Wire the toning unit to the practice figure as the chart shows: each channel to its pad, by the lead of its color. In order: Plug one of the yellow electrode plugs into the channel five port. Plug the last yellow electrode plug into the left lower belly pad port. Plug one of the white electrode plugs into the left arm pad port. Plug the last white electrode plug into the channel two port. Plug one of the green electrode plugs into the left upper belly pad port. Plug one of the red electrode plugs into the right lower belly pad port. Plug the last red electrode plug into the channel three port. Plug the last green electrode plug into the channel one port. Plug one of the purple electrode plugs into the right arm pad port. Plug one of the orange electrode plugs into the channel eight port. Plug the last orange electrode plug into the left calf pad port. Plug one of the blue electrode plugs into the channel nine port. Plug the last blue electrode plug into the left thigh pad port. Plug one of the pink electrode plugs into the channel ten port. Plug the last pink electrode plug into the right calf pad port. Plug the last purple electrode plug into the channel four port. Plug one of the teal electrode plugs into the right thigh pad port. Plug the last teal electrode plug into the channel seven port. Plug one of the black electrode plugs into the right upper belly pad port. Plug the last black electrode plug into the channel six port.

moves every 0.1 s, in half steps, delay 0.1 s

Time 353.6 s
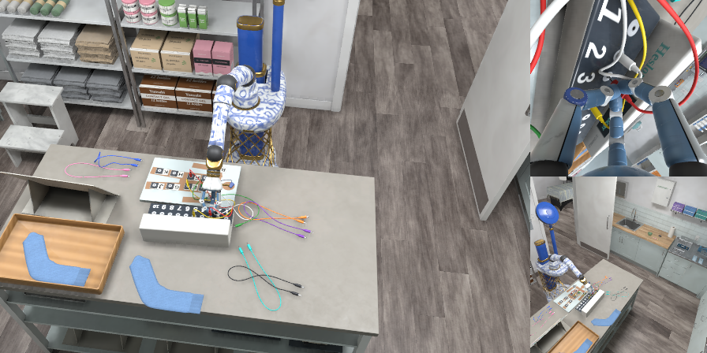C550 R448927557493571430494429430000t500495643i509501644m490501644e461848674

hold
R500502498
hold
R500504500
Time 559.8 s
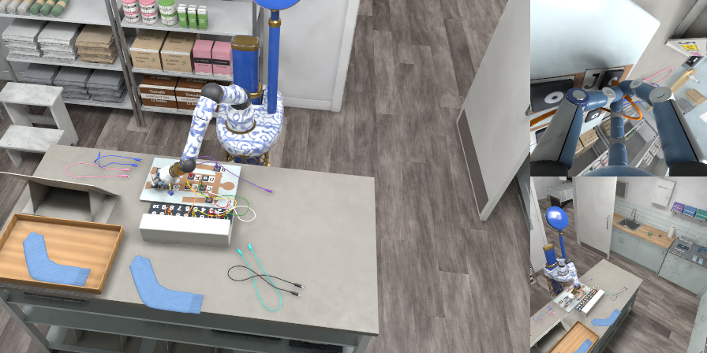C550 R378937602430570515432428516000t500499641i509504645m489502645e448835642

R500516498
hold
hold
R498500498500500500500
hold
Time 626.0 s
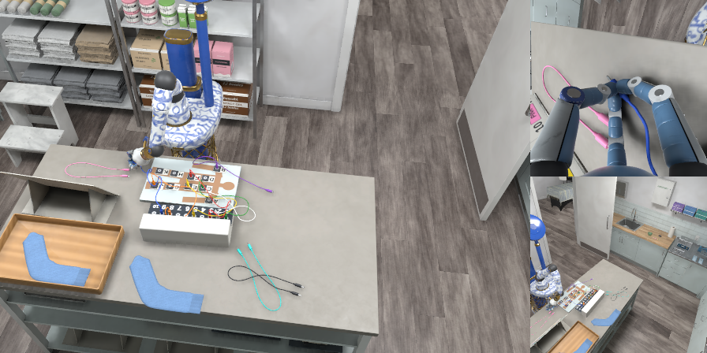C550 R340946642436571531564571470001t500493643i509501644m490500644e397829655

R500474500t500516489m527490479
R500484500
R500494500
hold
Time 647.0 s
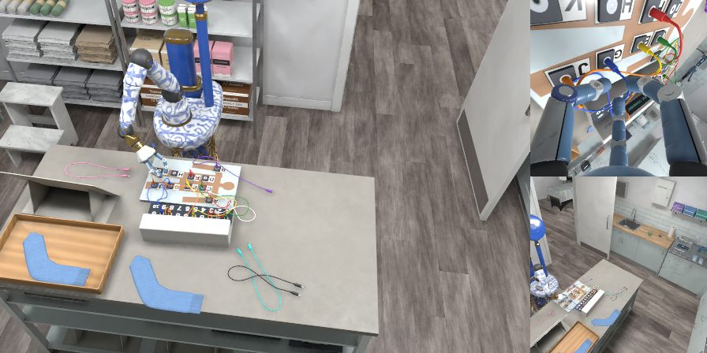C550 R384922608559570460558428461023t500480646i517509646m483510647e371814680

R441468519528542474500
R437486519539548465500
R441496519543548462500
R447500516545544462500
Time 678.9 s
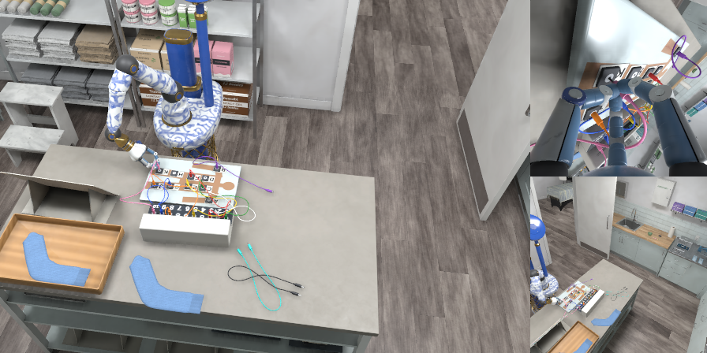C550 R375936627571569485567427484001t500494643i510500644m491501644e353824673

R500502500
hold
R500498500
hold
hold
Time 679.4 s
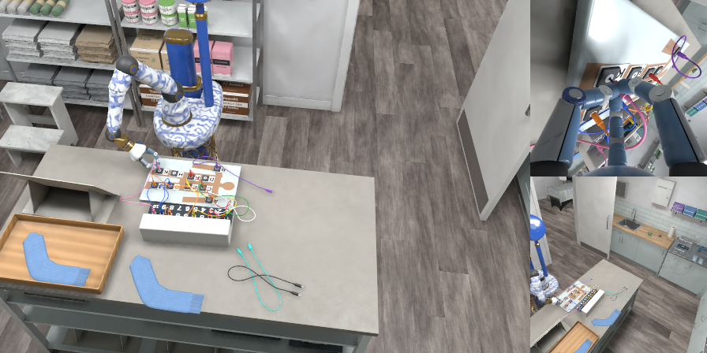C550 R375936627571569485567427484001t500494643i510500644m491501644e353824673

R500500500
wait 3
R498500502500502500500
R498502502502502502500
hold
R500500500500500500500
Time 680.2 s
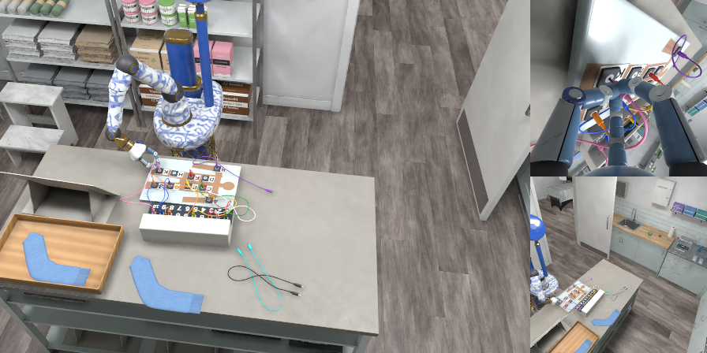C550 R375936627571569485567428483001t500494642i510500644m491501644e353824673

hold
hold
hold
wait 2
Rt500518488i471489477m529488476
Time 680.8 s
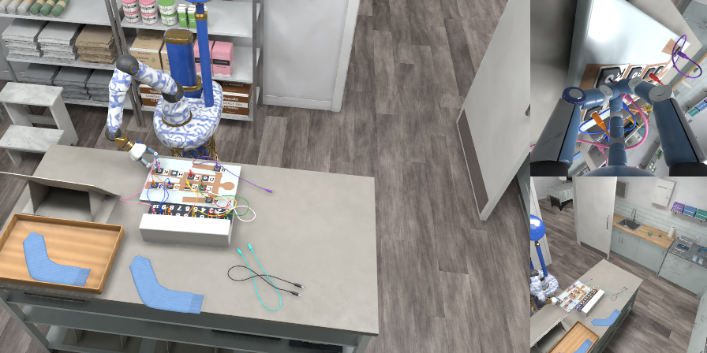C550 R375936627571569485567428483001t500494642i510500644m491501644e353824673

R498506500t500520486i469488474m531486473
R500512500t500520485i468487472m532486472
R500512500
R500512500
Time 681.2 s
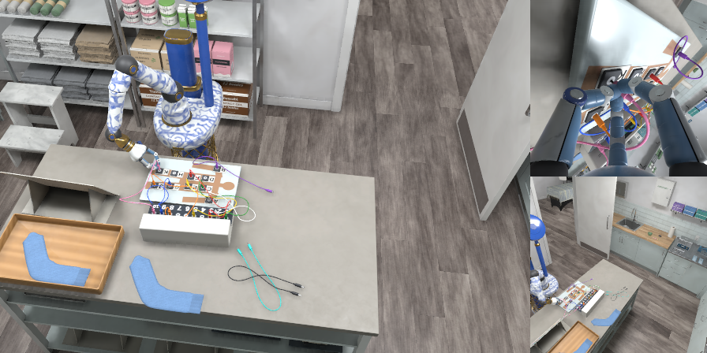C550 R375937627571569485567428483000t500496641i511499644m491503644e352825673

R498514500
R498512500t500516488i468491474
R500510504t500515489i469491475m528481473
R500510504t500492507i499508504m494501503
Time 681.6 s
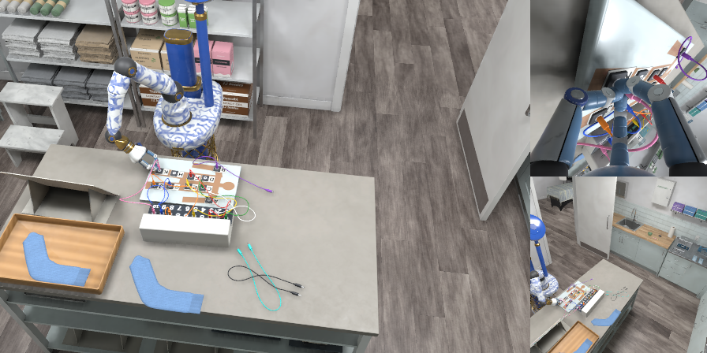C550 R374939627571569485567428483000t500499640i510497642m494506644e351826672

R500498500500500500500i498507504
Rt500495505i497506503
Rt500500502i494502500
Rt500504501i499502500
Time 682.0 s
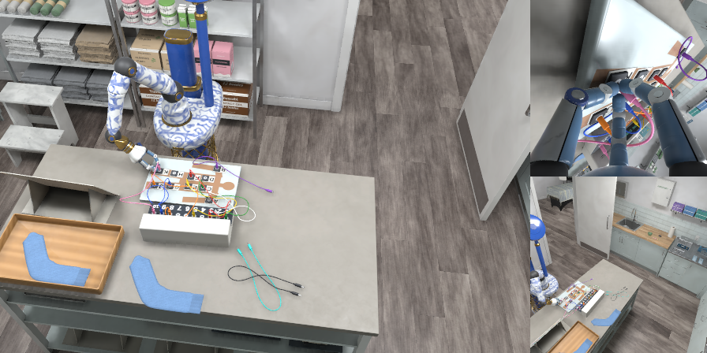C550 R374939627571569485567428483004t500492646i510503647m489507646e351826672

Rt500507496i488495493m510494495
Rt500511492i481491487m517490489
Rt500504495i487494491m511494493
Rt500494500i498501497m501500498
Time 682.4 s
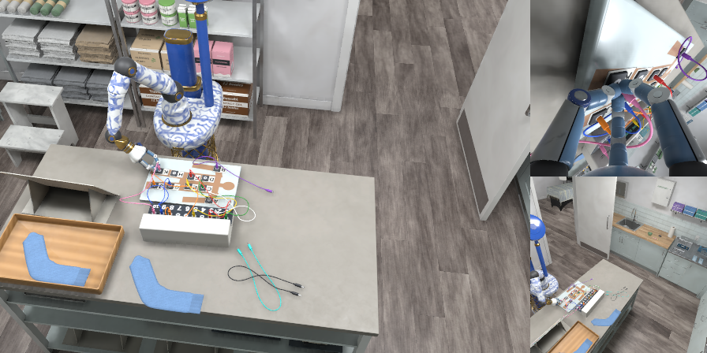C550 R374939627571569485567428483001t500496644i510503647m490504645e351826672

Rt500487502i505506500m495505501
Rt500488503i507507501m493506502
Rt500491502i507507501
Rt500491503i504503501m497502501
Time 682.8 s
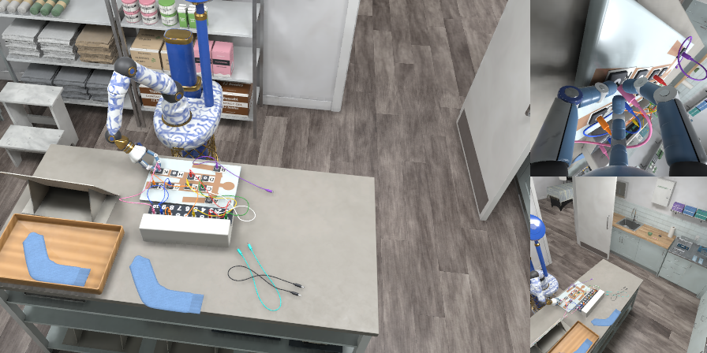C550 R374939627571569485567428483016t500488645i515509646m485509646e351826672

Rt500491503i501500500
Rt500490503
R502496500t500489503
R504490500500498502500t500488504
R504488500498498502500t500490504
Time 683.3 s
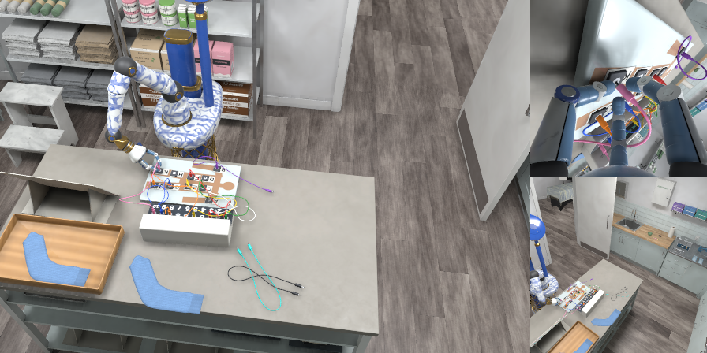C550 R375938627571569485567428483020t500483645i517509647m484509647e352825672

R504486498498498500500t500492503
R502486498498498500500
R504486498t500499500
R504484498498498502500t500505499
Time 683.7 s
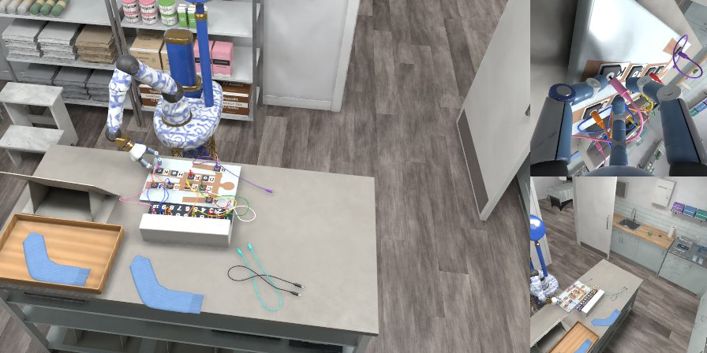C550 R375935626570570485568428485026t500474649i517509647m484509647e354823674

R504486498t500507498
R502492500500498500500
hold
hold
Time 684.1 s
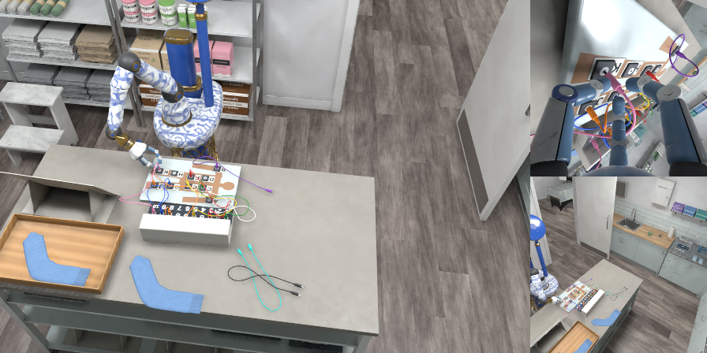C550 R376933626570570486569429486022t500481647i517509647m484509647e356822675

Rt500503500i497499500m502499500
Rt500505500i496498500m504497500
Rt500505500i496498500
Rt500505500i496497500m504497500
Rt500505500i496497500m505498500
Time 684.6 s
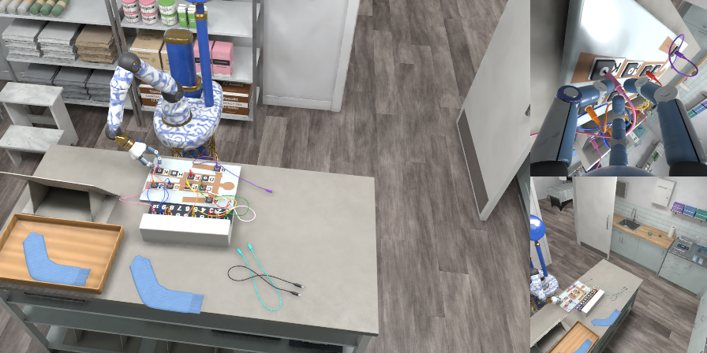C550 R376933626570570486569429486013t500486647i513507647m487507647e355822675

Rt500505500i495497500m505498500
Rt500505500i495498500m505497500
Rt500499500i499500500m505497500
Rt500506497i491495495m508495495
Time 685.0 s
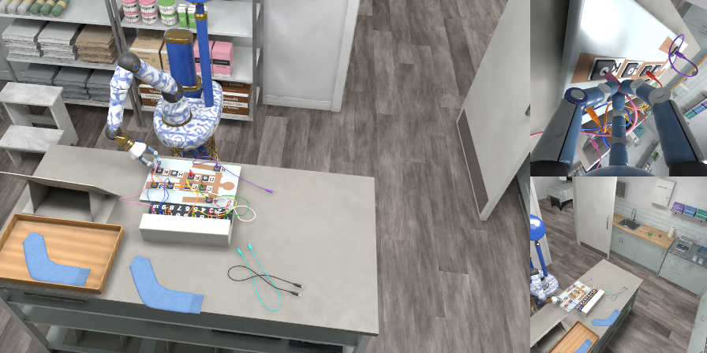C550 R376933626570570486569429486004t500491647i510505648m491505648e355822675

Rt500508497i490495495m509495495
R502500500t500507497i490495495m508496495
Rt500506497
Rt500506497i491495495m508495495
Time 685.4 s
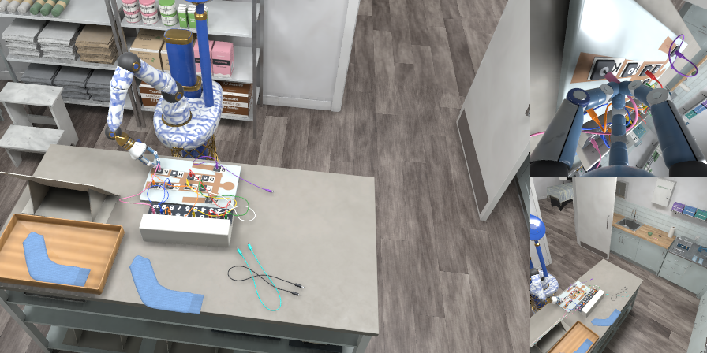C550 R376932626570570486569429486000t500493646i507504646m494503646e356822675

Rt500507496i490495494m509495494
Rt500508496i489494494m510494494
Rt500509496i488494493m511494493
Rt500510495i487493492m512493492
Rt500510494i486493491m513492491
Rt500511493i485492490m515492490
Rt500512493i484491489m516491489
Ri483491488
Rt500513493i482490488m517490488
Rt500514492i481490487m518490487
hold
Rt500507495i488494491m512494491
Rt500494499i501501497m498501497
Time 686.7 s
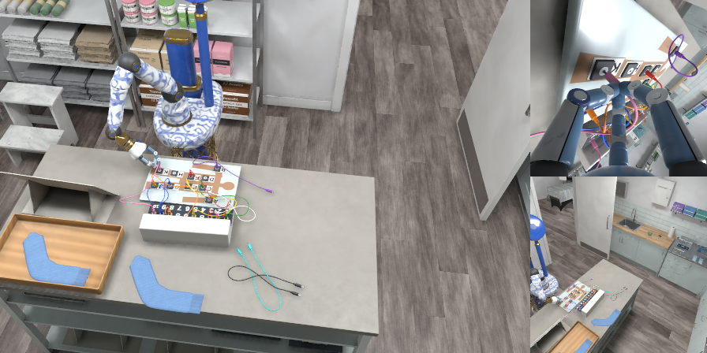C550 R376932626570570486569429486000t500494646i507503646m494503646e356822675

Rt500485501i511507500m488507500
Rt500486501i512508501m488508501
Ri511508502
Ri505503501m495503501
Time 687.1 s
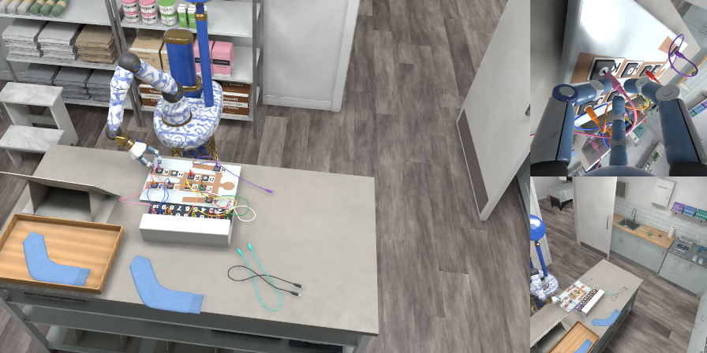C550 R376933626570570486569429486024t500479646i518510646m483510646e356822675

hold
R500498500502502502500
R502496498511510507500
R504496498517516515500
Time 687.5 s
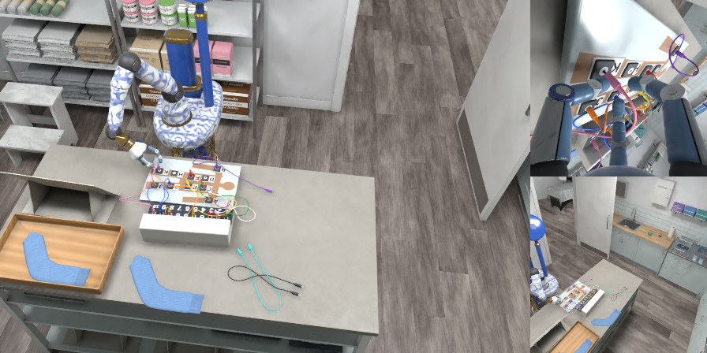C550 R376932626568572486570431481028t500478646i519511646m481511646e357821675

R506496499522520518500
R506494499522522520500
R506494498522522520500
R504496498520522518500
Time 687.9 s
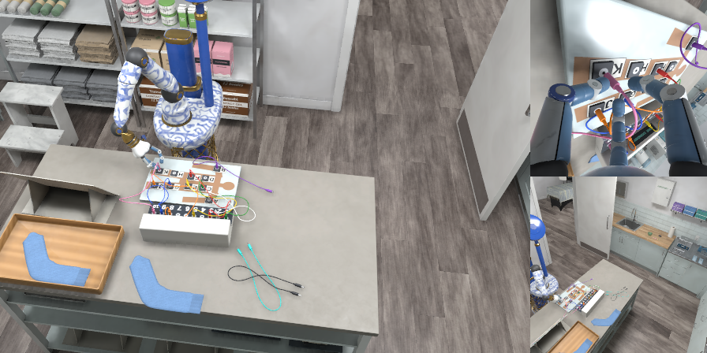C550 R377931626554583488574446459028t500478646i519511646m481511646e367816678

R504496498520524518500
R506496499518524521500
R508498499516524521500
R506498499516526521500
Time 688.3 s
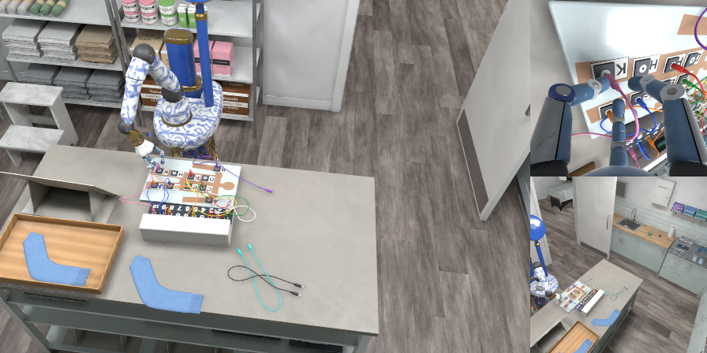C550 R378931625539592491571464439028t500478646i519511646m481511646e374814681

R504498498516526521500
R506498498514526521500
R506498498512526521500
R508500499512526521500
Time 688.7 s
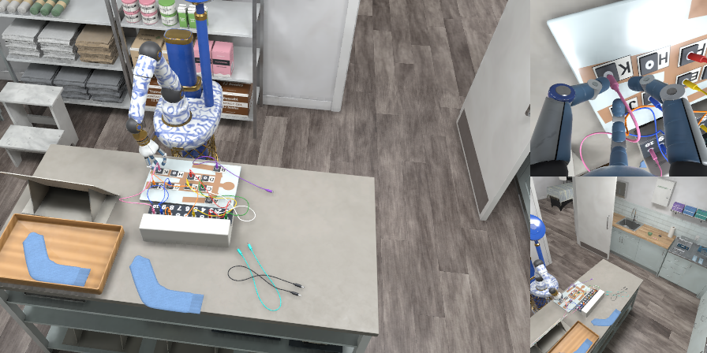C550 R378931625523597495561482423028t500478646i519511646m481511646e380812682

R506500499512528521500
R506500498510528521500
R506502499508528521500
R506502499506526522500
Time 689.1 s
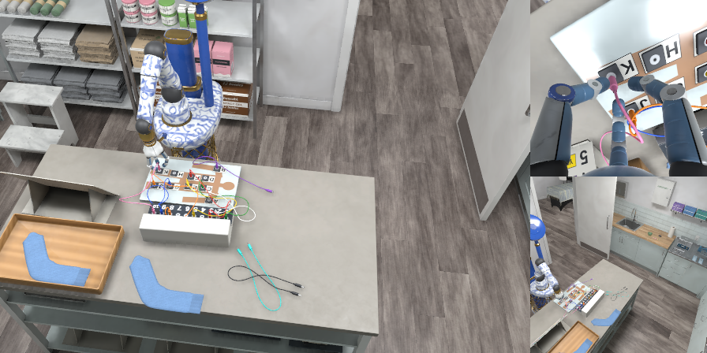C550 R379931625506600499545496411028t500478646i519511646m481511646e386812682

R504500500503516514500
hold
hold
hold
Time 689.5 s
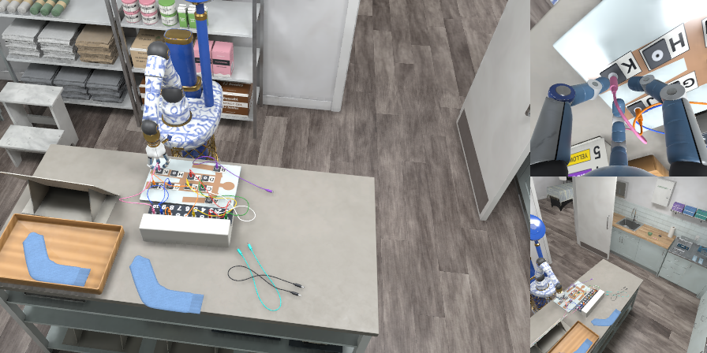C550 R379931625500600500538500408028t500478646i519511646m481511646e388812682

R500500500t500502500i498499500m502499500
R494500501t500504500i496498500m504498500
R488500501i496498500
R490500501t500504500i496498500m504498500
Rt500504500i496498500m504498500
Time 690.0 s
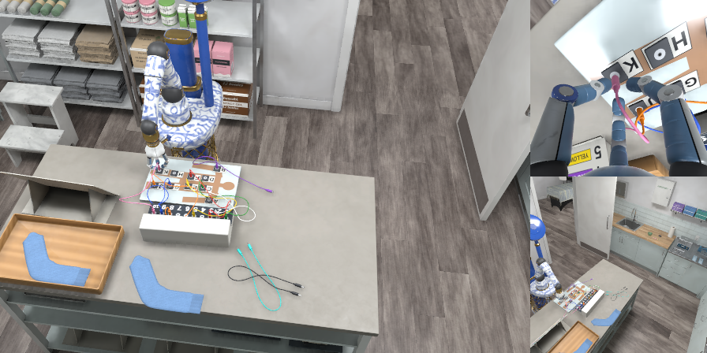C550 R378931625500600500538500408020t500482646i516509646m484509646e387812682

Rt500504500i496498500m504498500
Rt500504500i496497500m504497500
Rt500504500i496497500m504497500
Rt500504500i496497500m504497500
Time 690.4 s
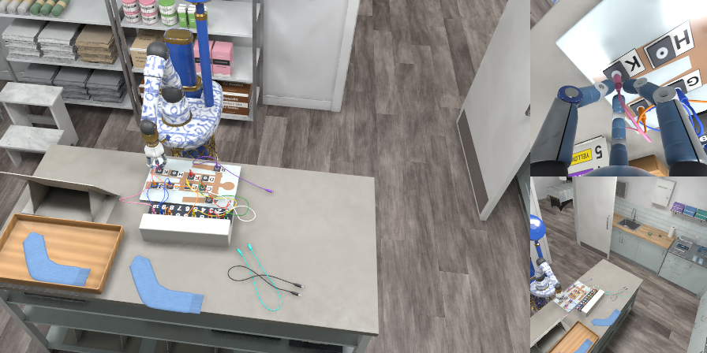C550 R378931625500600500538500408010t500487646i512507647m489507647e387812682

Rt500504500i495498500m504498500
Rt500499500i499500500m505498500
Rm505498500
R500502500t500501499i498498498m501499499
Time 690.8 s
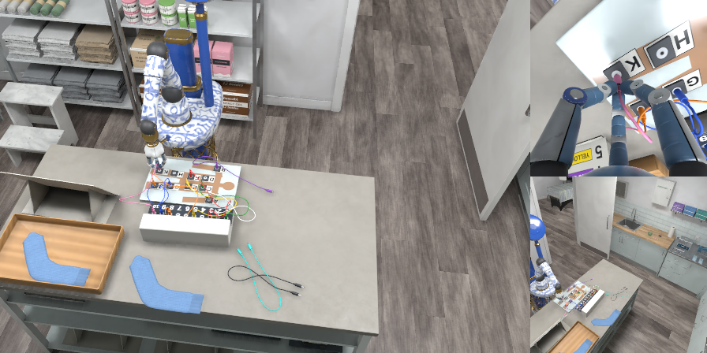C550 R378931625500600500538500408004t500489647i509506647m493504647e387812682

Rt500514493i482489488m515491488
Rt500524486i471483477m526485477
R498504500t500524485i470482475m527485476
R498506502
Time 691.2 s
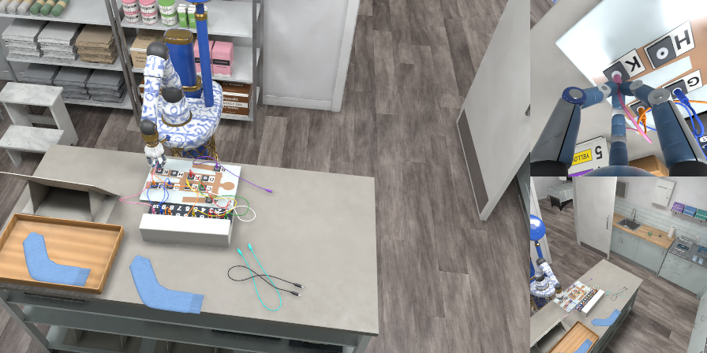C550 R378932625500600500538500408000t500491646i507506646m496503645e387812681

R496508502t500524484i470481473m527484475
R496510502t500526482i468478468m526485474
R500512502t500528479i469477466m529485470
R502512502t500499502i504495502m494504504
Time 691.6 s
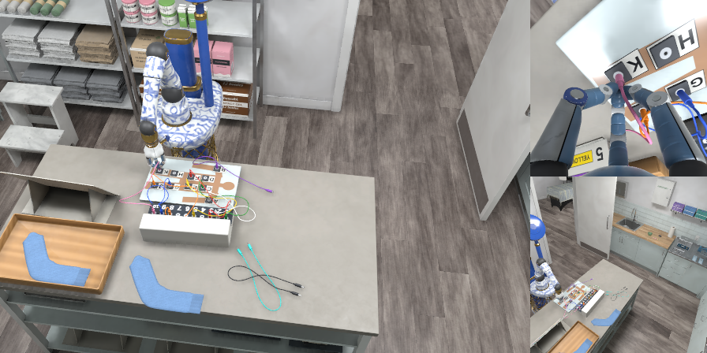C550 R377933625500600500538500408000t500492645i501508644m500500642e387812680

R502512502500500502500t500501501i502493502
R502512502498500504500t500502499i502491499m499501502
R500512502t500507496i496489495m504499498
R500510502t500509495i492488493m507497497
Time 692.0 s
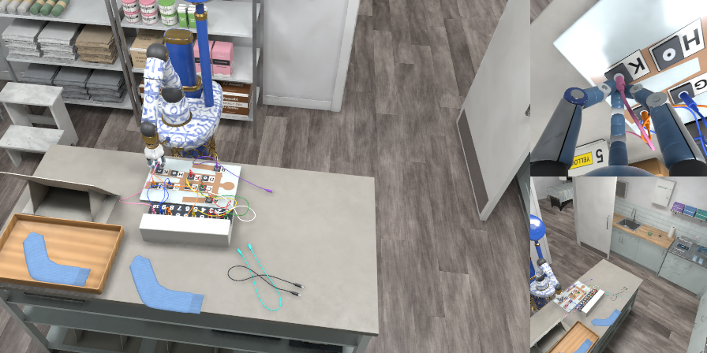C550 R377935625498600499538500408000t500489647i504509647m497500644e387813679

Rt500510495i491488493m508497496
Rt500511495i490488493m509497496
Rt500512494i489487492m509496495
Rt500513494i488487491m510496494
R500500500t500513493i487486490m512495493
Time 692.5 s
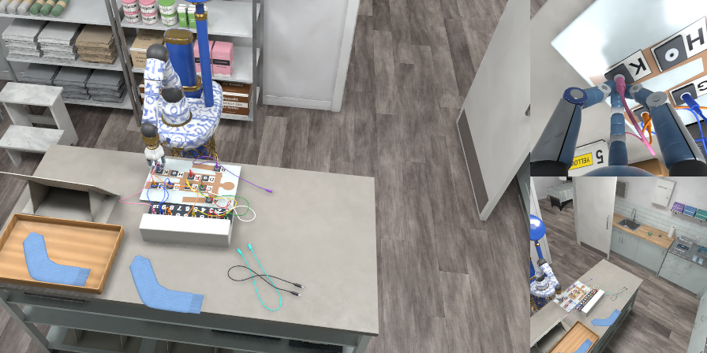C550 R376936625498600499538500408000t500489647i503508647m497499644e387813679

Rt500514493i486486489
Rt500515492i485485488m513494492
Rt500516491i484485487m514494490
R500500500t500517491i484484486m515493490
Rt500517490i483484485m516493489
Rt500518489i482483484m517492488
Rm517493487
Rt500517489i482485484m516494487
Rt500507495i494492493m505501496
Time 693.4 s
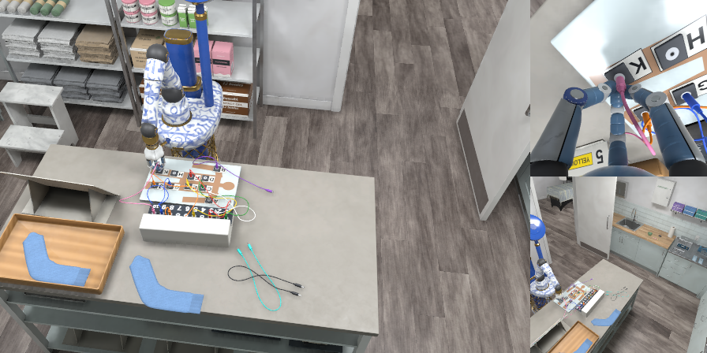C550 R376936625498600499538500408000t500490647i503508647m498499643e387813679

Rt500497500i506499501m495507503
Rt500492500i511502501m489510503
Rt500487500i514504500m485512503
Rt500490500i512502500m488509502
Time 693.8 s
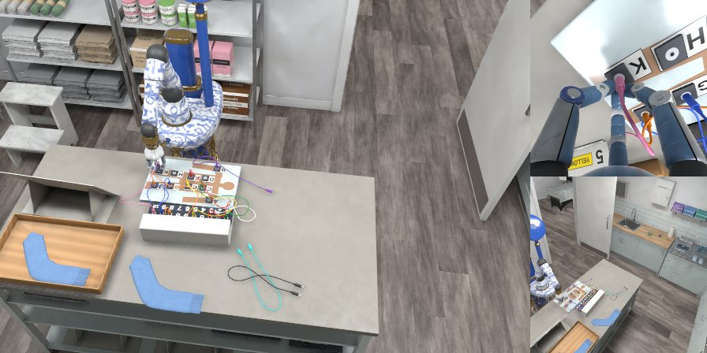C550 R376936625498600499538500408010t500484647i510510647m491506645e387813679

Rt500496500i508501500m493504501
Rt500501500i503499500
hold
Rm500499500
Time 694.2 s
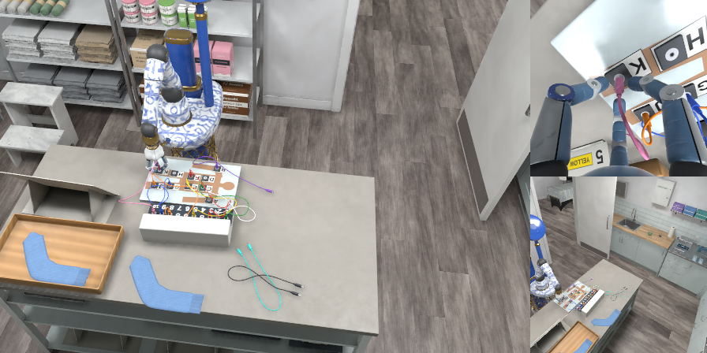C550 R376936625498600499538500408027t500478647i519511647m482511646e387813679

Rt500501500i499500500
R502496502
R504492504t500501500
R504488502t500501500i499499500
R502486502502500498500m500499500
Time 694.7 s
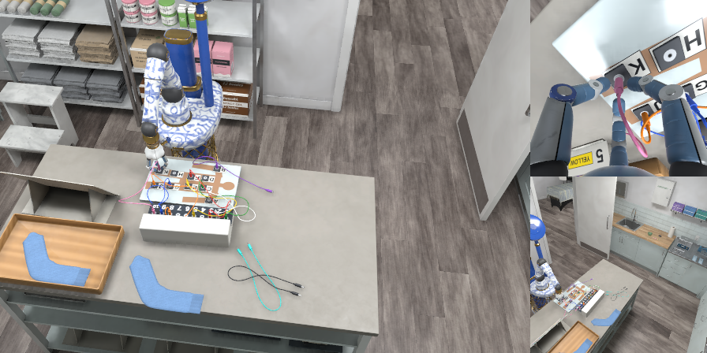C550 R377934625498600499538500408025t500479646i518510647m482511646e388813680

R500486502
R500486500
R502488500
R502494500500500498500
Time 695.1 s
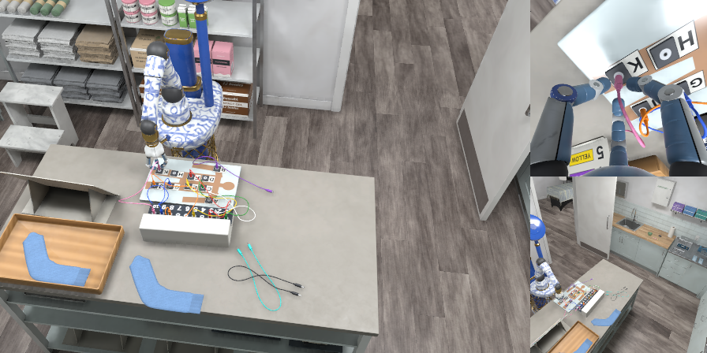C550 R377932626499600500538500408024t500480646i518510647m482510646e387812682

hold
hold
R498502502t500503500i497499500m502499500
R499504506502500502500t500505500i496498500m504498500
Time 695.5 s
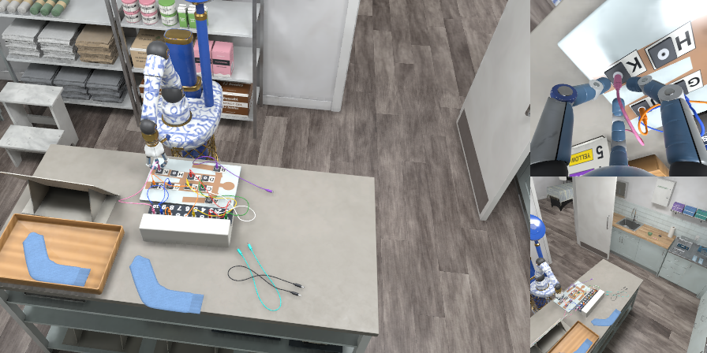C550 R377932626500600500538500408023t500481646i517510647m483510646e387812682

Ri496498500
R500500502500500500500t500505500i496498500m504498500
Rt500505500i496498500m504498500
Rt500505500i496497500m504498500
